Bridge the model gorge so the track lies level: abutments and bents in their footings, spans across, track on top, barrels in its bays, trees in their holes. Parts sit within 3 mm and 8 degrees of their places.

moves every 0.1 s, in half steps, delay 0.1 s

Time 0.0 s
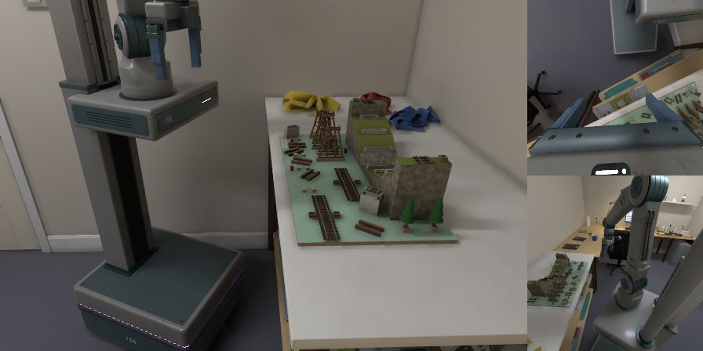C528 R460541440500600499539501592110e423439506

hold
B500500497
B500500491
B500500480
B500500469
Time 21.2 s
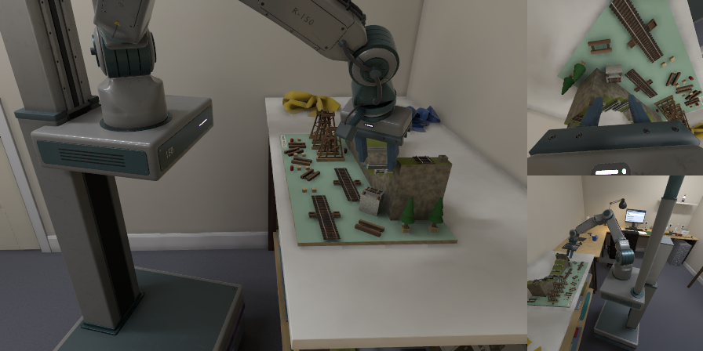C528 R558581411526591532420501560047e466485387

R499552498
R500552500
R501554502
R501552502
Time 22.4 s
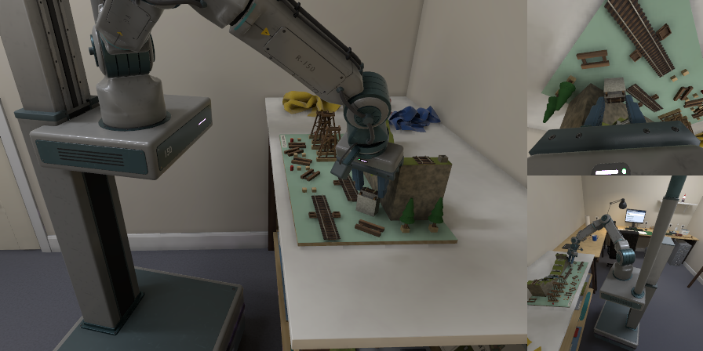C528 R557595412525591534420499560037e471494384

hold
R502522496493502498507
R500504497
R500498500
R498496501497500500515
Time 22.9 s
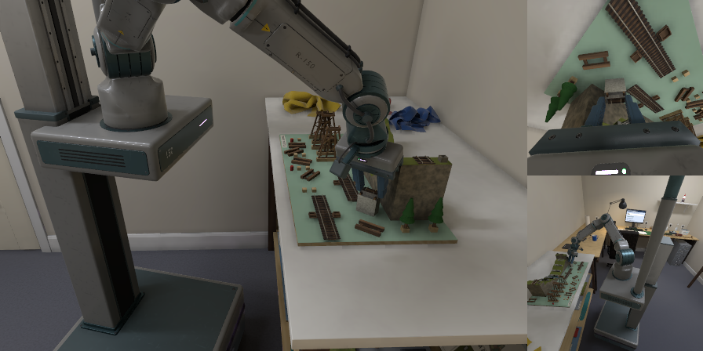C528 R557595411526591532421501561035e470491385

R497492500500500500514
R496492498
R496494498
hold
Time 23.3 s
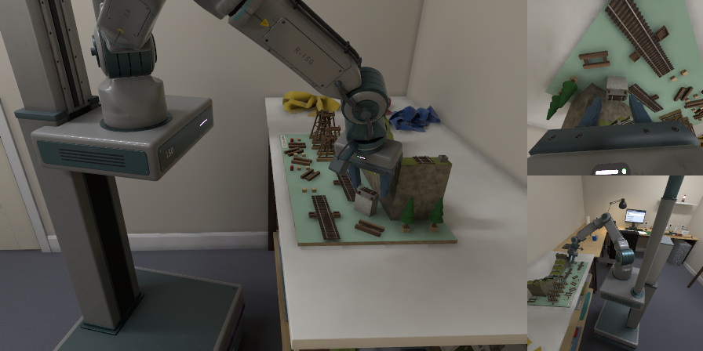C528 R557593411526591532421501561049e469490385

hold
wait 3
R499506498497506503504
R496514498492514506500
R494526499487522513500
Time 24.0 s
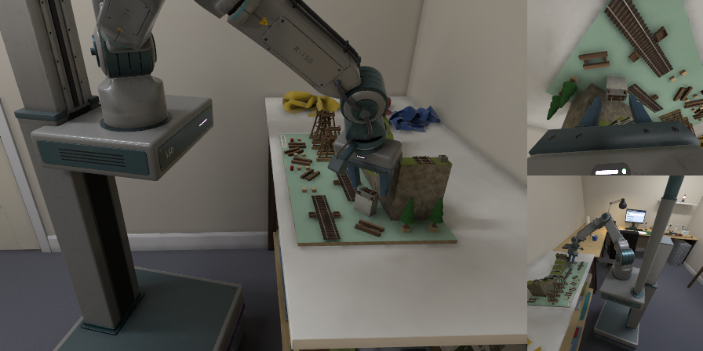C528 R556594411526592530422501563053e471488387

R493536501486528514500
R497530500489522512500
R497518500494512505480
R497506497497504503500
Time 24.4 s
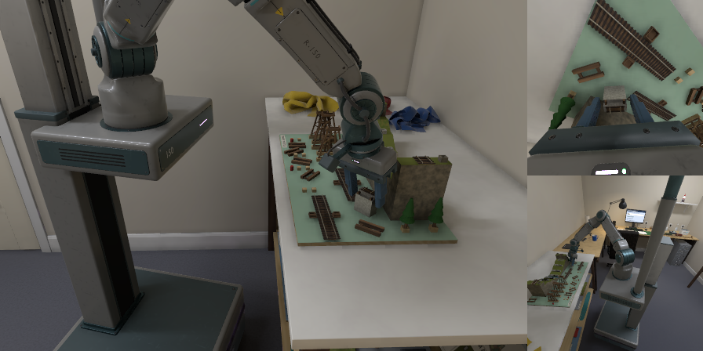C528 R556600411522596519433501574053e478485395

hold
R500502500
hold
R500502500500500500492
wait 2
R500492500
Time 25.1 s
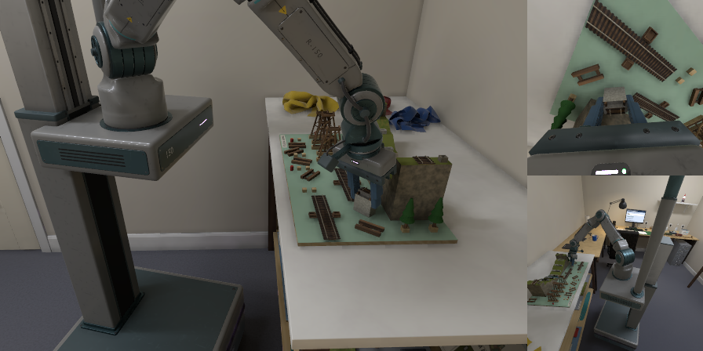C528 R555600411521596518434501575039e478484395

R500478500
R500446500e477474503
R500418500e467460506
R500400500e460452511
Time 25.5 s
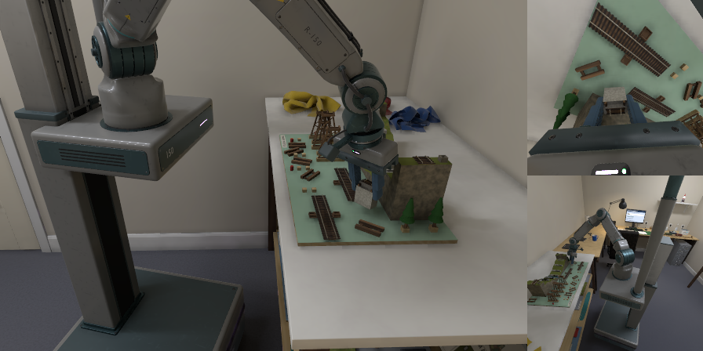C528 R555590411521596518434501575039e474479396

R503396500500504500500
R508400501500516500500
R514408501500532500500
R522434505500552500500
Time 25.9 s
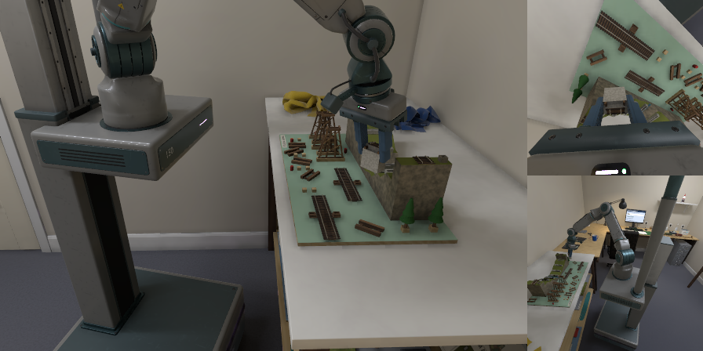C528 R557570411524596515443501582039e468468403

R529462507500568500500
R532486508501576502500
R531496506500578500500
R529500505500578500500
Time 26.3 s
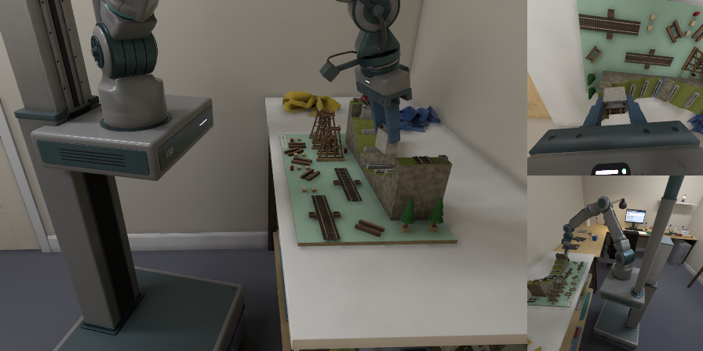C528 R563565412528596502491500600039e473461417

R528500506500578500500
R529500505500578500500
R528500506500578500500e542504561
R528500506498578501500e542510559
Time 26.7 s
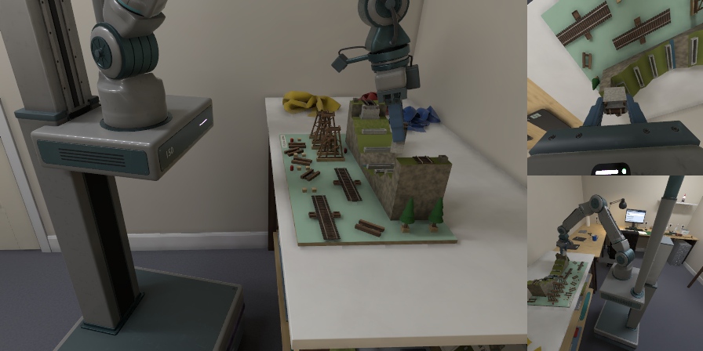C528 R569565414525596488544500590039e481460430

R525500505498578501500e542516556
R526500507498578501500e544522552
R525500508499580498500
R525500508499578498500
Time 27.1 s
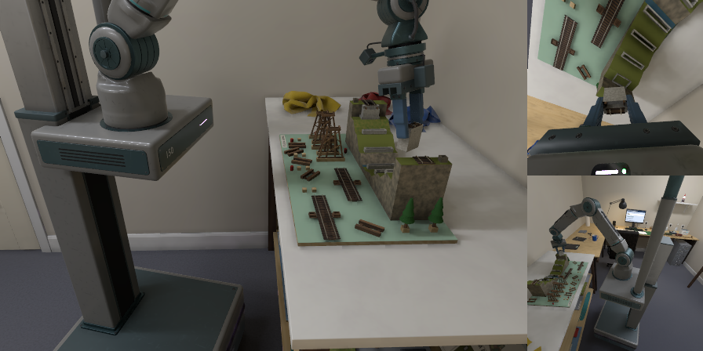C528 R574565415514596476585500552039e490465441

R522502508500574500500
R519510508500564500500
R514524504500548500500
R508546504500528500500
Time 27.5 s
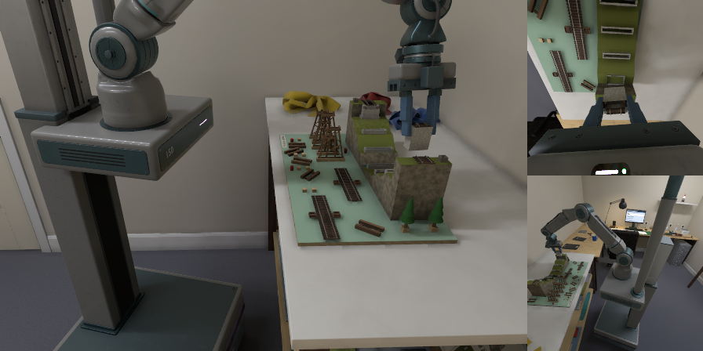C528 R578567417503596472600500509039e499472447

R501560502
R500552500
R500530500500500500500
R500512500
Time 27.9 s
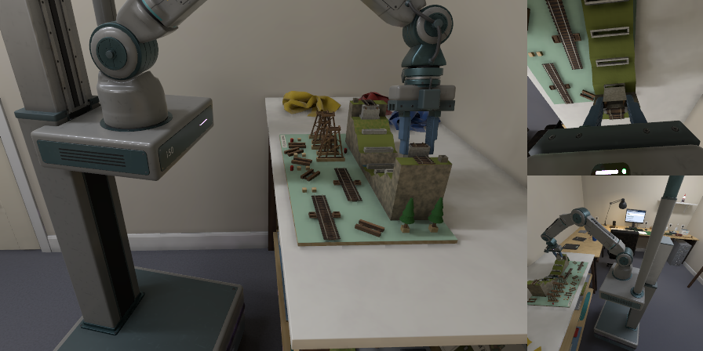C528 R578577417501596472600500504039e503477447

hold
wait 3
R499500498
R498500494
R498500491
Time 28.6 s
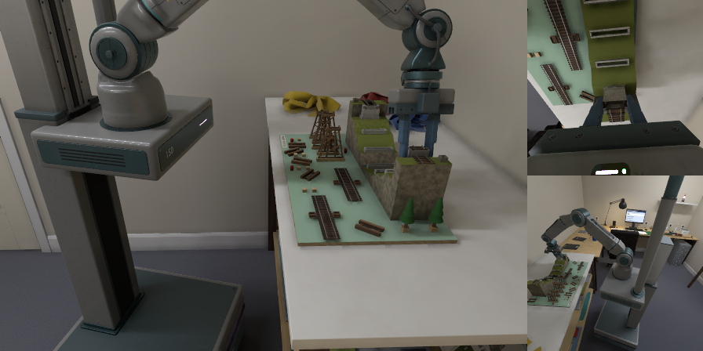C528 R578577417501596472600500504039e503477447

R500500490
R501504494
R499510498
R500514500
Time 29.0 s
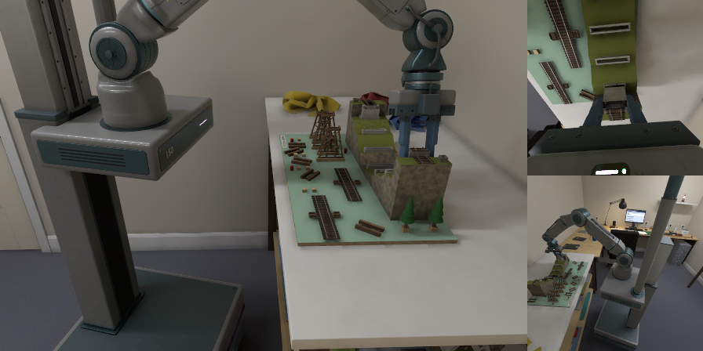C528 R578578415501596472600500504039e503478447

R500512500
R500508500
hold
hold
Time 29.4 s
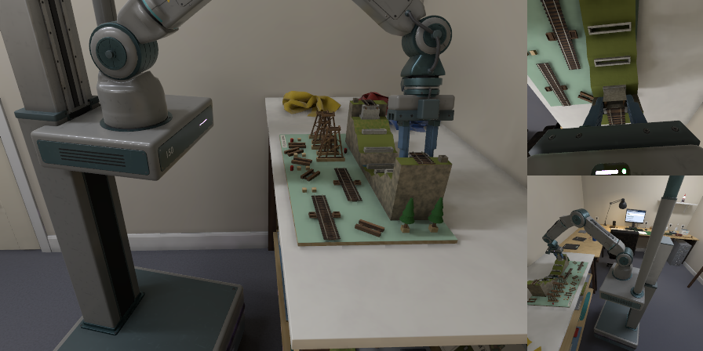C528 R578580415502596472600500504039e504479447

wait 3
R498500501
hold
hold
R498500501500500500514
R498500501500500500509
hold
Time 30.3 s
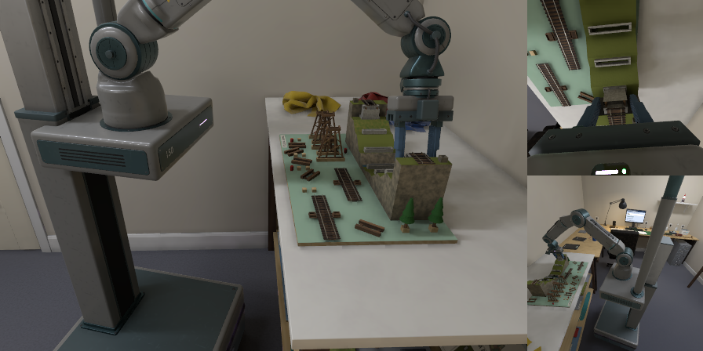C528 R578580415502596472600500505051e504478447

hold
R500494500
R500482500
R498466504502496499500
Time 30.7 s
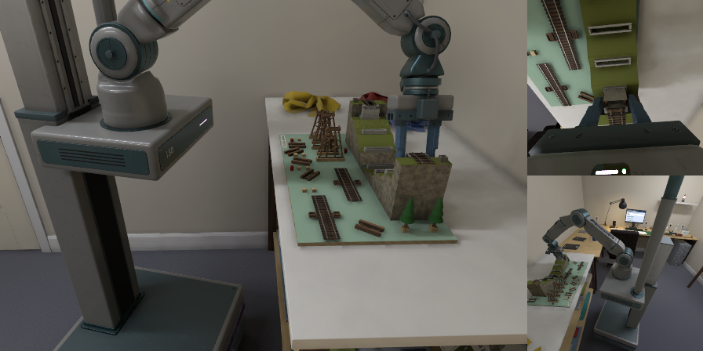C528 R578579415501596472600500505048e503478447

R495452509503492500500
R485456530504478502500
R471476557507458502500
R459494580510440502481e454450494
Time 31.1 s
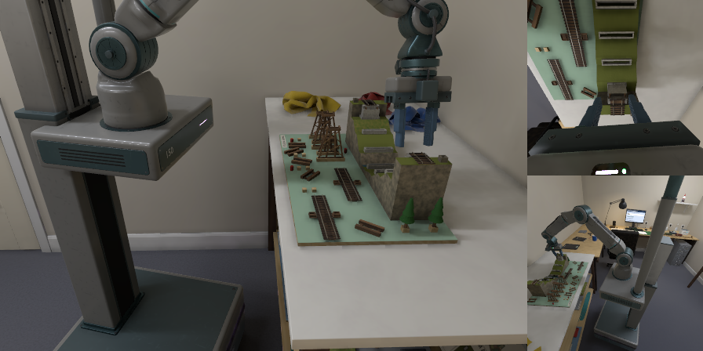C528 R575571422505597476598500521048e497470448

R452502590511428504500
R450510597512424506500
R448516601512424508500
R447520600512424511500
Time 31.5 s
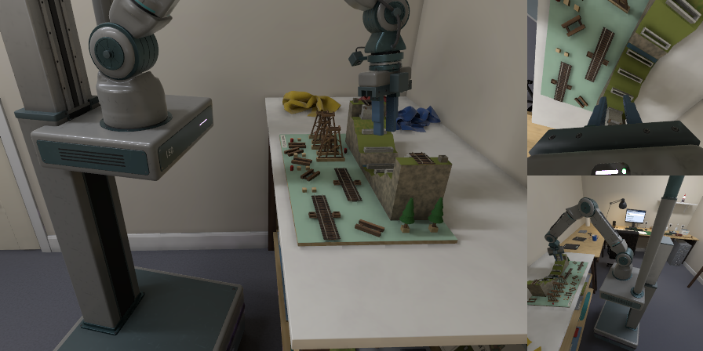C528 R565573441511599487574500567029e489462446

R446522598510424512500
R444524596507424512500
R443524598506422513500
R448520588504428512500
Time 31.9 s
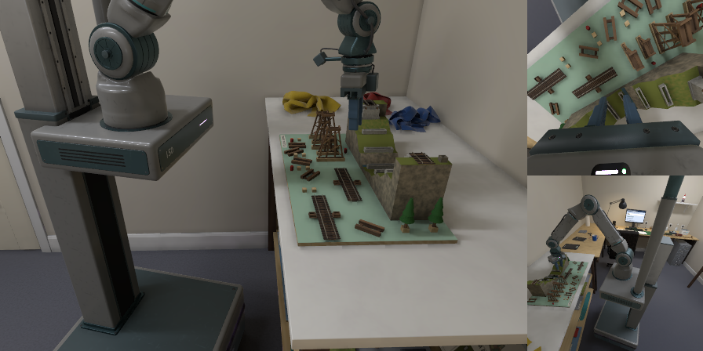C528 R554578461507600497528501596029e487461446

R457514574503440510500
R469508551502458509500
R483504527502478506500
R495502509501492502500
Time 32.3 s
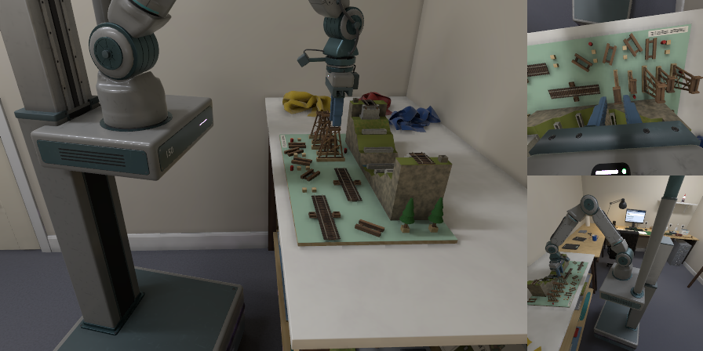C528 R547580473501600500496500600029e488461446

hold
hold
hold
hold
hold
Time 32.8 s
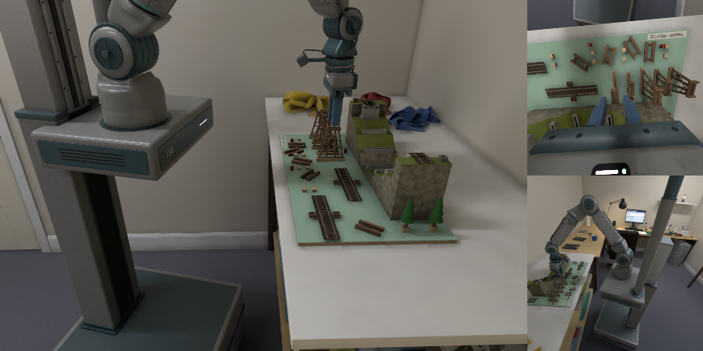C528 R547580473501600500495500600029e488461447

R498500501
R498504501
R500514500
R502524499
R503526500
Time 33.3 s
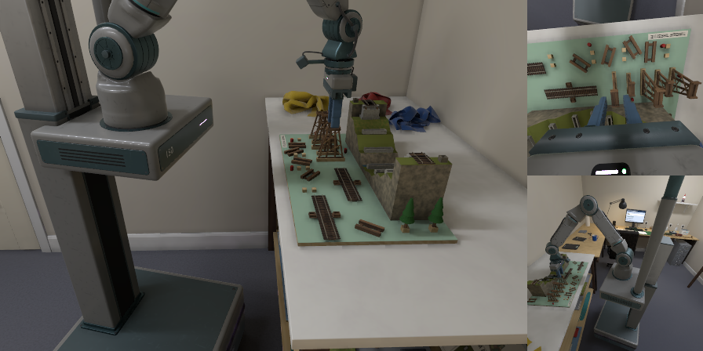C528 R547583473501600500495500600029e489463447

R501520502498502501500
R500510500
Re501504494
hold
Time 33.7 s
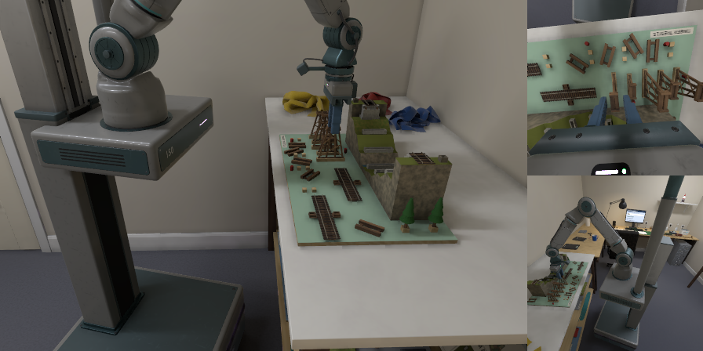C528 R547585473501600499496501600029e491464447

R502500499500500500483
hold
R500500500
hold
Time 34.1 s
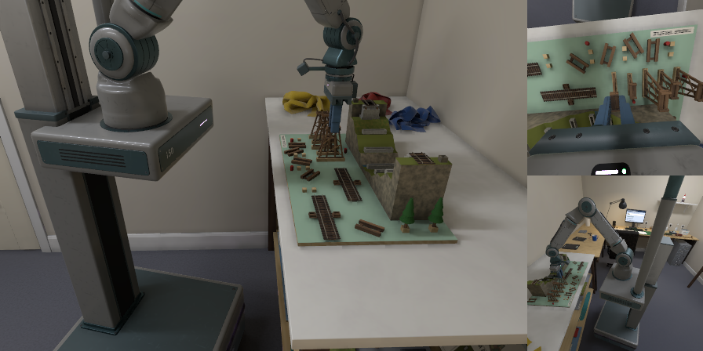C528 R547585473501600499496501600014e491465447

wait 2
R500488500
R500474500
R500452500
R505438496
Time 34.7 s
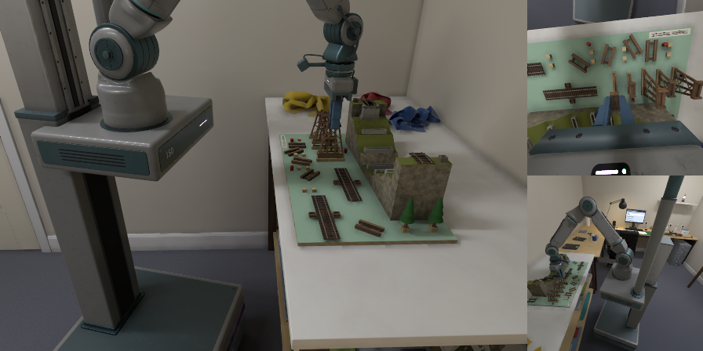C528 R547580473501600499496501600014e488462446

R519448479
R538472461
R564492436
R581498419
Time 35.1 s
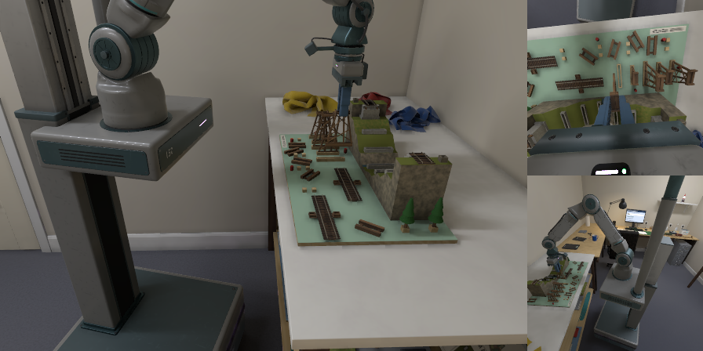C528 R555573466501600499496501600014e488462443

R588500408
R588502408
R577508420
R562512434
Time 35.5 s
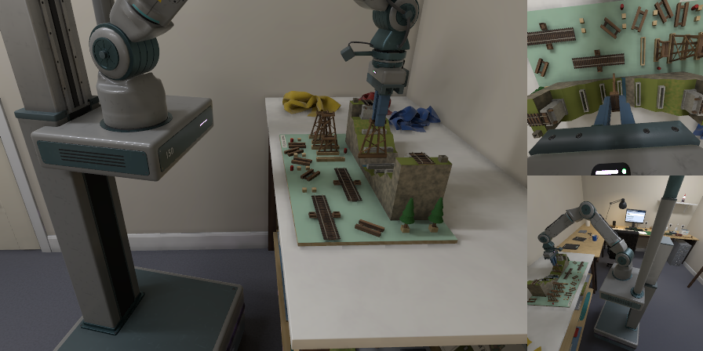C528 R572573447500600500496500600014e496473435

R538510461
R517504483
hold
hold
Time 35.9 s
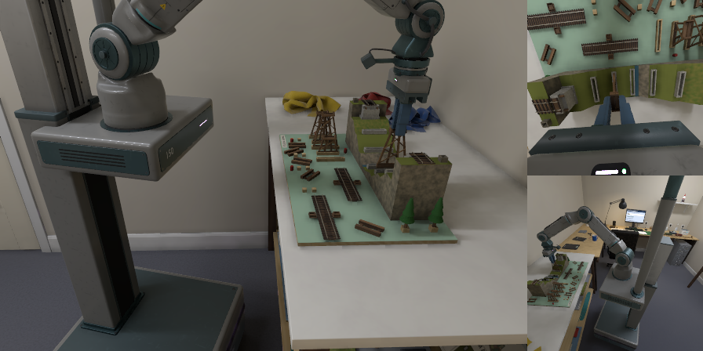C528 R577575442500600499496501600014e499477433

R501500502499498498500
R500500500e500502490
R500500500500500500500e500502490
Re501502494
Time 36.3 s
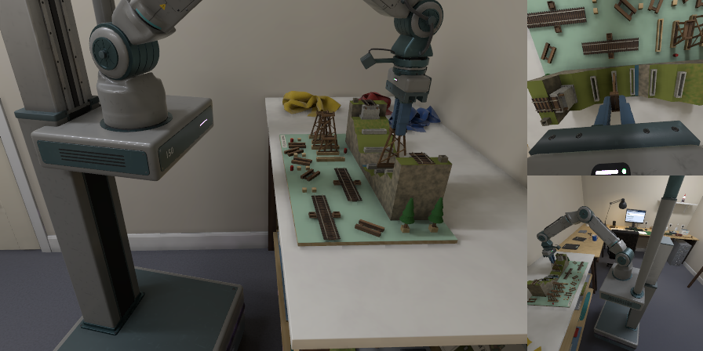C528 R577575442501600499496501600014e499477432

hold
hold
R500502500502500499496
R500504500502500499509
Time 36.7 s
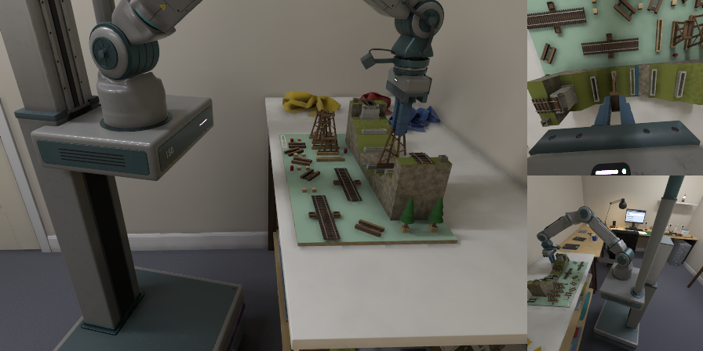C528 R577575442501600499496501600014e499477432

R500510500
R500516500
R500518500
R500514500500500500509
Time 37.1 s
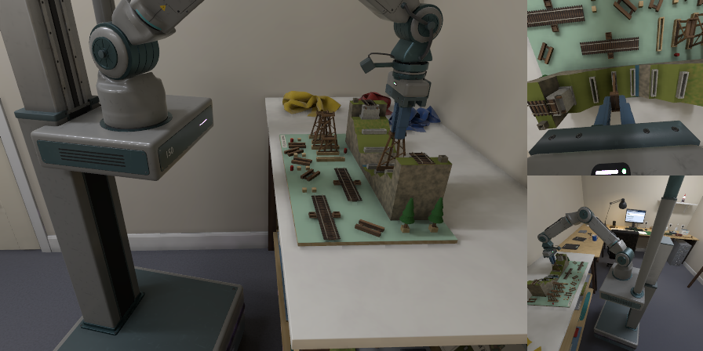C528 R577578442501600500496500600014e499478431

R500510500500500500509
hold
hold
R500500500500500500514
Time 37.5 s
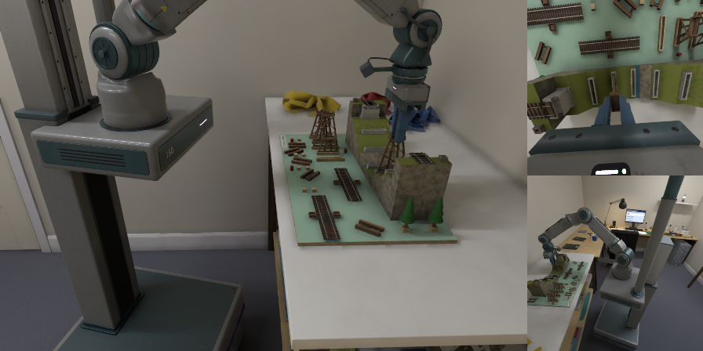C528 R577579442501600500496500600014e500479431

R500500500500500500504
R500500500500500500497
hold
R500498500500500500497
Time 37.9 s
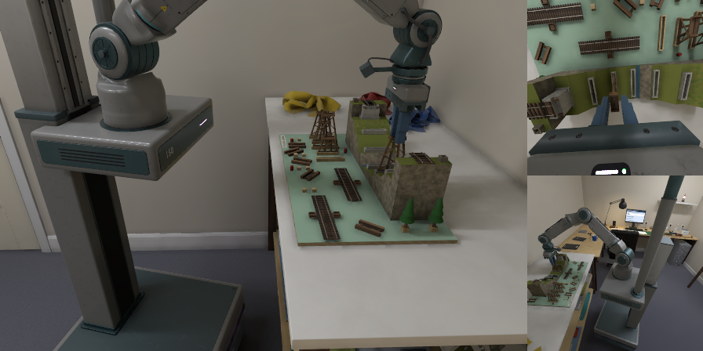C528 R577579442501600500496500600025e500479431

R500498500500500500497
hold
R500500500500500500497
hold
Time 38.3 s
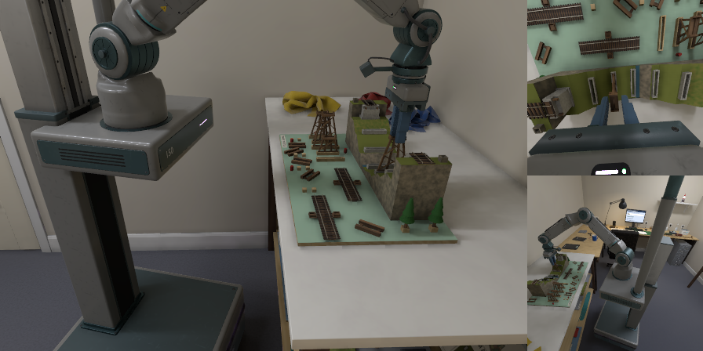C528 R577579442501600500496500600022e500479431

hold
hold
hold
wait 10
R499500498500500500513
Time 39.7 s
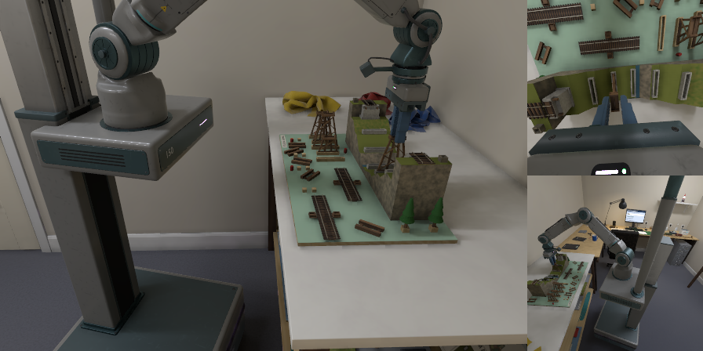C528 R577579442501600500496500600019e500479431

hold
hold
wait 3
R500496500
R500484503
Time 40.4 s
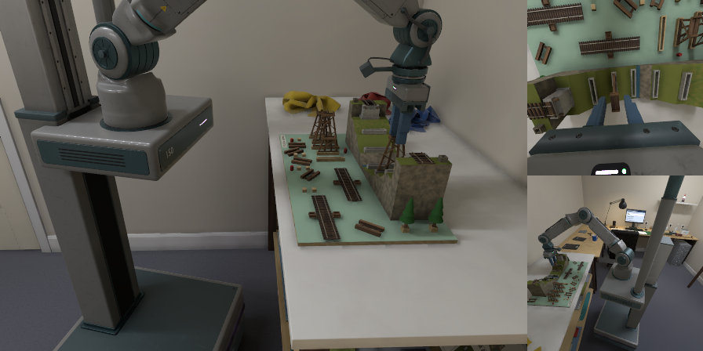C528 R577579442501600500496500600032e500479431

R494470512
R481456531
R466460556501500502497
R450480584501500502507
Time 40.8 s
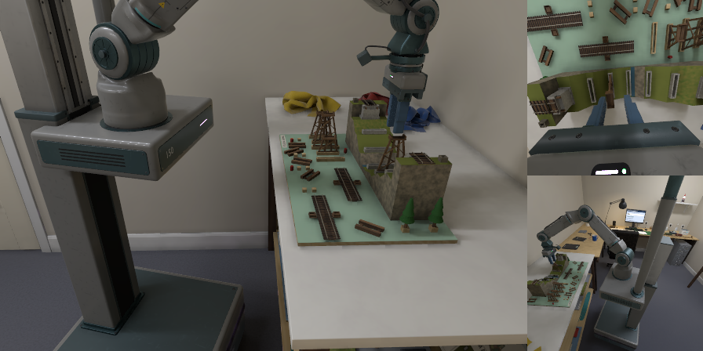C528 R574571448501600500496500600029e496473434

R439504603500500500514
R433516611
R428520612500500500486
R430522611
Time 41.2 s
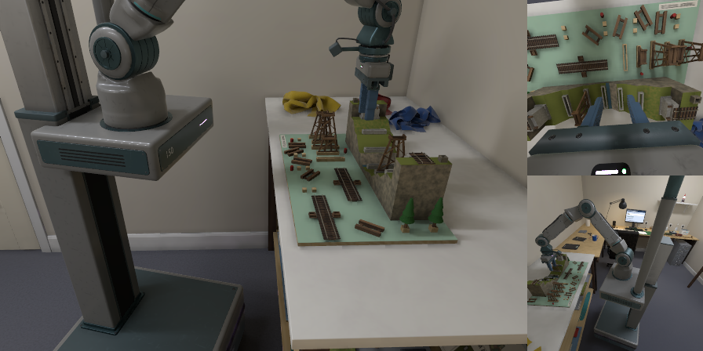C528 R561574470501600500496500600031e492465445

R433520608
R440516597
R451510576
R468504546
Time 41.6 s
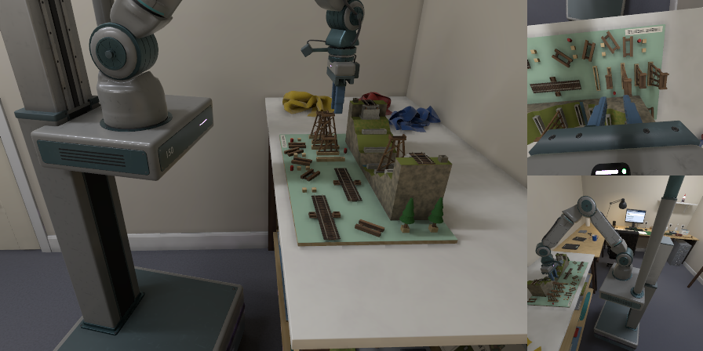C528 R548577490501600500496500600029e490462455

R485502523
hold
hold
hold
hold
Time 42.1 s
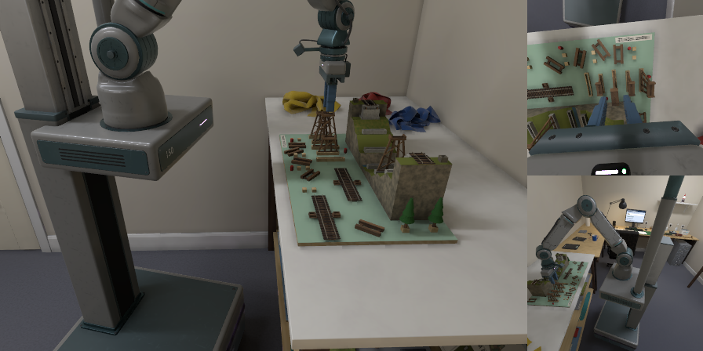C528 R546577493501600500496500600029e489462457

R500500500
R498504501
R500514500
R500524500
R502524499e516514497
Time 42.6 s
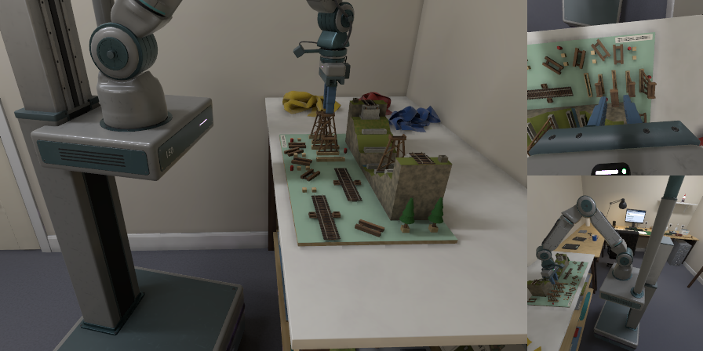C528 R546580493501600500496500600029e491463457

R500520500e513512497
hold
R500504500
hold
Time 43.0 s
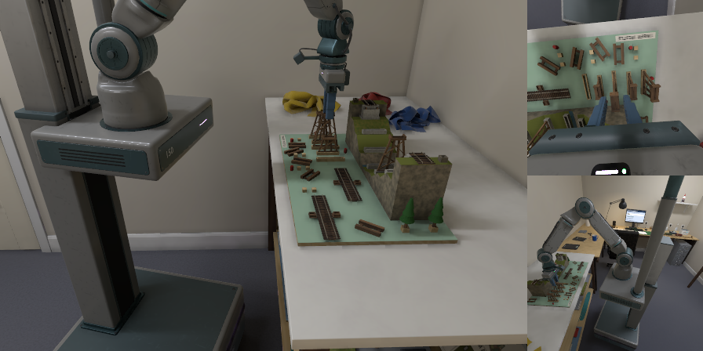C528 R546583493501600500496500600029e492464457

R500500500498500501483
hold
hold
hold
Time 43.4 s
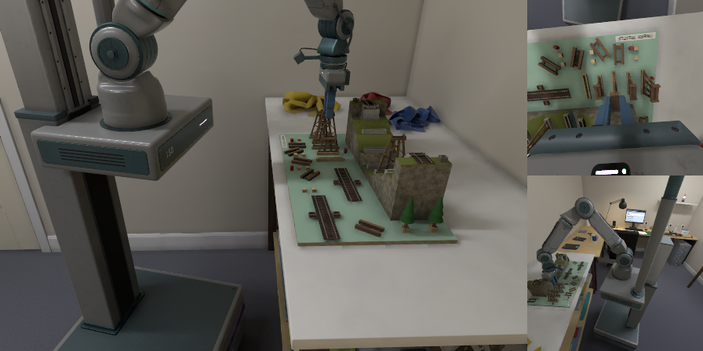C528 R547583493501600500496500600014e493465457

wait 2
R500490500
R500476500
R500446500
R502420499
R502408499
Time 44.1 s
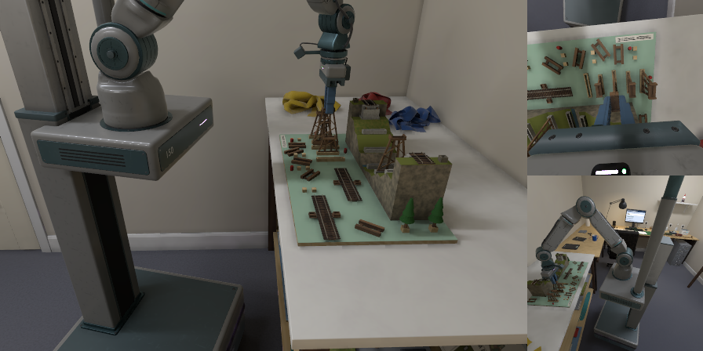C528 R547575493501600500496500600014e488460456

R503416495
R516442479
R536470458
R559492429
